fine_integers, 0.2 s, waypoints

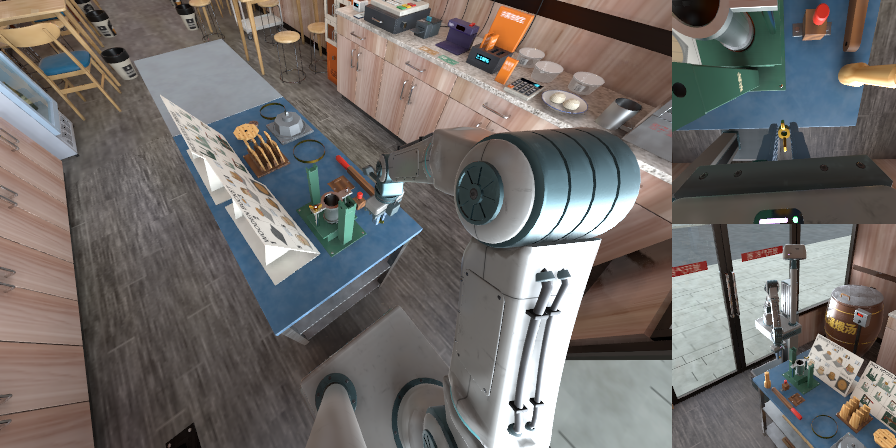R 297 454 920, -1 0 -100, 100 8 -1, 16. Base. Head 56 59. Camera -38 206 1532, 29 43 -85, 83 -56 0
29659,45391,92042,-21251,-23014,69,1585,0,0,0,9733,10236

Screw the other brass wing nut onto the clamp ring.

29215,48138,96225,-18292,-25438,89,31,9,0,-3,9727,10235
